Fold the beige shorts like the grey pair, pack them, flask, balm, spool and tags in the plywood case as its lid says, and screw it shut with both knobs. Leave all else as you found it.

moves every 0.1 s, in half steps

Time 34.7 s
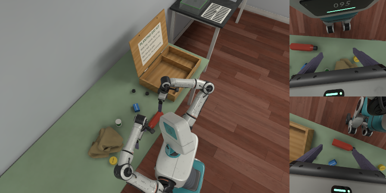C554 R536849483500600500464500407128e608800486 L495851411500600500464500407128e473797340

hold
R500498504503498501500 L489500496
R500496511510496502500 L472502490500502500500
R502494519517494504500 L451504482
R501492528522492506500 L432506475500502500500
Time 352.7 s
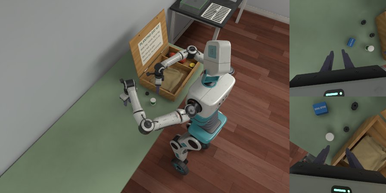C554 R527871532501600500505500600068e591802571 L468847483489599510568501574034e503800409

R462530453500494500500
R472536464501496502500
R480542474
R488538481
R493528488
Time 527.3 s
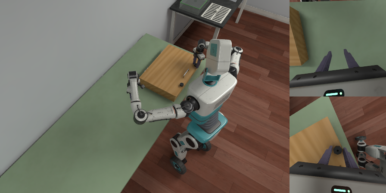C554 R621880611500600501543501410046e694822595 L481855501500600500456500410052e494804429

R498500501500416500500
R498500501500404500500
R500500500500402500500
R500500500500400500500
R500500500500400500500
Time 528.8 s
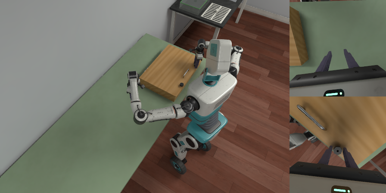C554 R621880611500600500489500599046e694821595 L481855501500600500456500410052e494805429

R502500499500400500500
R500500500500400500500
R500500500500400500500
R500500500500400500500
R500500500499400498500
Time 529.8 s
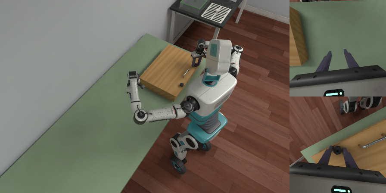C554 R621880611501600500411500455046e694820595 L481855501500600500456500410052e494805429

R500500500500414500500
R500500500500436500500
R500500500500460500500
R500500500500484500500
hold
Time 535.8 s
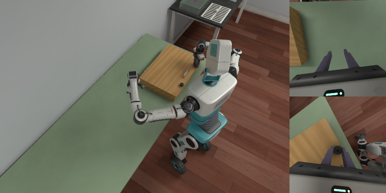C554 R621880611500600500532500405034e693826595 L481855501500600500456500410052e494805429

R498502501500500500512
hold
hold
hold
hold
R500496500
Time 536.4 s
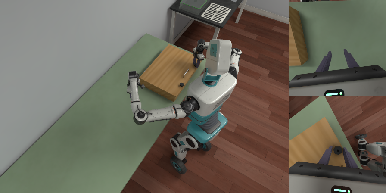C554 R621880611500600500532500405046e693826595 L481855501500600500456500410052e494805429

R500492500
R500492500500486500500
R500496500500464500500
R500500500500438500500
R502500499500414500500
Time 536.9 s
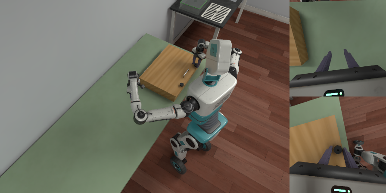C554 R621879611500600500563500422046e693826595 L481855501500600500456500410052e494805429

R501500502500402500500
R501500502501400502500
R500502500501400502500
R500502500500400500500e503488501
R500500500500402500500
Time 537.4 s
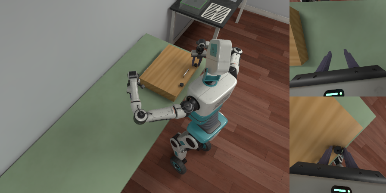C554 R621879612500600500600500507046e693824595 L481855501500600500456500410052e494805429

R500498500500402500500
R499500498500400500500
R500500500500400500500
R500500500500400500500
R500500500500400500500
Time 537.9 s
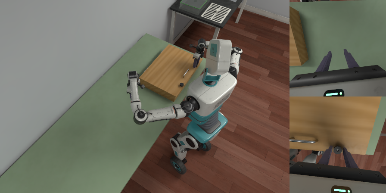C554 R621879611500600500552500586046e693824595 L481855501500600500456500410052e494805429

R500500500501400502500
R500500500501400502500
R500500500500400500500
R500500500500400500500
R500500500500400500500
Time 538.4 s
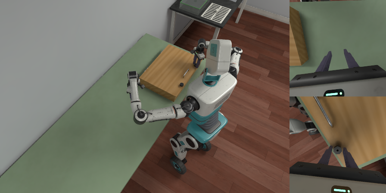C554 R621879611500600499459500591046e694823595 L481855501500600500456500410052e494805429

R500500500500400500500
R500500500500400500500
R500500500500400500500
R500500500502400499500
R500500500502400499500
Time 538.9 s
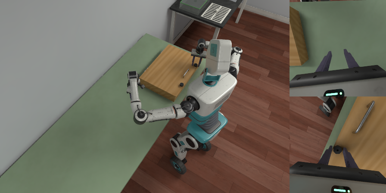C554 R621879611500600500402500518046e693823595 L481855501500600500456500410052e494805429

R500500500500400500500e498494501
R500500500500402500500
R500500500500402500500
R502500499499400498500
R500500500500414500500
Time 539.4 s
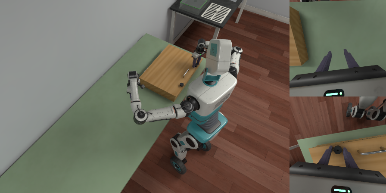C554 R621879611501600500422500437046e693822595 L481855501500600500456500410052e494804429

R500500500500436500500
R500500500500464500500
R500500500500486500500
hold
R500500500500502500460
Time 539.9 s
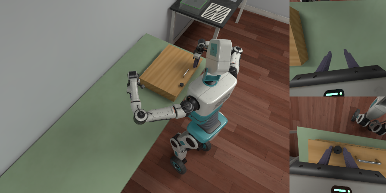C554 R621879611500600500446500416046e693822595 L481855501500600500456500410052e494804429

R500500500500502500460
R500500500500500500460
hold
R500500500500500500490
R500500500500500500490
R500500500500500500490
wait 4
R500500500500506500500
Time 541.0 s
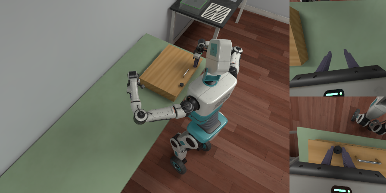C554 R621879611500600500445500416034e693822595 L481855501500600500456500410052e494804429

R500502500500526500500
R500504500500548500500
R500506500500570500500
R500506500500586500500
R500506500500590500500
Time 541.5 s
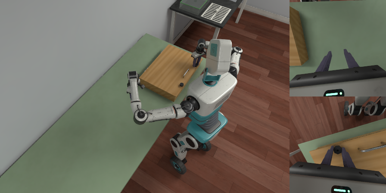C554 R621879611500600500415500447034e693823595 L481855501500600500456501410052e494804429

R501504497500590500500
R501504497500592500500
R499504498500592500500
R499504498500592500500
R498504496500592500500
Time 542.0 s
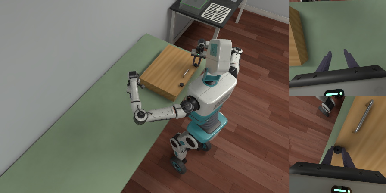C554 R621879611500600500408500539034e693824595 L481855501500600500456500410052e494804429

R498504496500590500500
R498504496500590500500
R498504496498592501500
R498504496498592501500
R497502497500590500500
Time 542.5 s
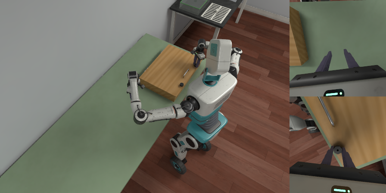C554 R621879611500600500471500596034e693825595 L481855501500600500456500410052e494804429

R497502497498590501500
R497504497498592501500
R497504497500592500500
R497504497500592500500
R497502497498574501500
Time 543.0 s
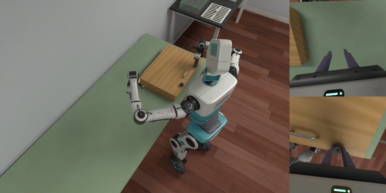C554 R621879611500600500547500588034e693826595 L481855501500600500456500410052e494804429

R495502498501550502500
R495504498501536502500
R495504498498530501500
R496504500498530501500
R496504500501530502500
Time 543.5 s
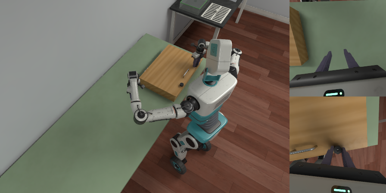C554 R621879611500600500582500557034e693826595 L481855501500600500456500410052e494804429

R496502500501534502500
R496502500498556501500
R496502500498578501500
R496504500501588502500
R496504500501592502500
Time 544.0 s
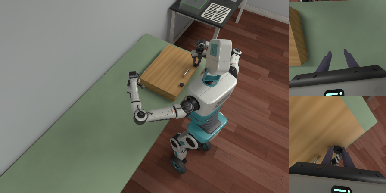C554 R621879611500600500599500510034e693827594 L481855501500600500456500410052e494804429

R496504500501592502500
R496502502501592502500
R496502502501592502500
R496504502501592502500
R498504501501582502500
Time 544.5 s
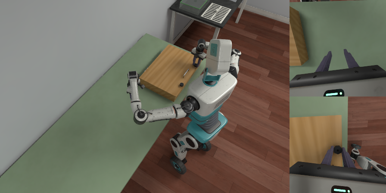C554 R621879611500600500565500424034e692829594 L481855501500600500456500410052e494804429

R498502501501552502500
R498502501501528502500
R498504501501520502500
R498504501501516502500
R498502501501516502500
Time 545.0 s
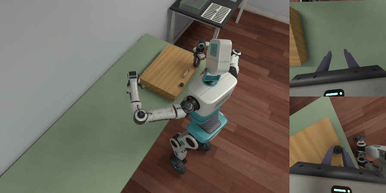C554 R621879611500600500538500407034e692829594 L481855501500600500456501410052e494804429

R498502501501514502500
R498502501501508502500
hold
hold
R498502501501500502512
hold
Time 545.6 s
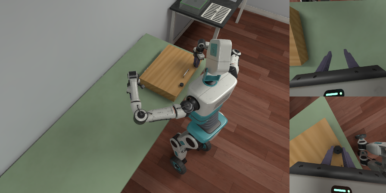C554 R621879611500600500531500405034e692829594 L481855501500600500456500410052e494804429

hold
hold
hold
R501496502
R503496501500494500500
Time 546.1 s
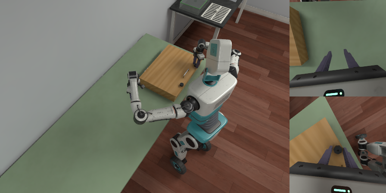C554 R621879611500600500531500405046e692829594 L481855501500600500456500410052e494804429

R503498501500474500500
R500500500500450500500
R500500500500426500500
R500500500500408500500
R500500500500402500500
